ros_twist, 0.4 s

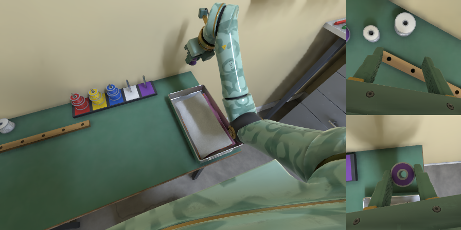R 591 -271 142, 50 6 -87, 13 -99 0, 34. L 541 451 114, 48 12 -87, 26 -97 1, 63. Base. Head -20 57. Camera 146 -24 524, 51 -19 -84, -35 -94 0

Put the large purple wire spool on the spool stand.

right_twist: {linear: {x: 0.000, y: 0.000, z: 0.000}, angular: {x: 0.00, y: 0.00, z: 0.00}}
right_gripper: {position: 0.000}
left_twist: {linear: {x: -0.029, y: 0.161, z: -0.030}, angular: {x: 0.01, y: -0.01, z: 0.25}}
left_gripper: {position: 0.063}
cmd_vel: {linear: {x: 0.000, y: 0.000}, angular: {z: 0.000}}
head: {pan: 0.00, tilt: 0.00}
